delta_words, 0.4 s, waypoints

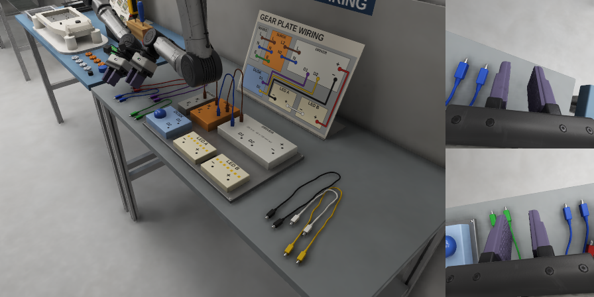R -343 602 1166, -54 72 -43, -62 0 78, 26. L -473 656 1289, -50 61 -61, -77 0 64, 26. Base. Camera 714, -1 62 79, 100 1 0

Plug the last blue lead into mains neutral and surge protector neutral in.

R away 1 L right 4 down 1 near 3 tipnear 1 B500500500
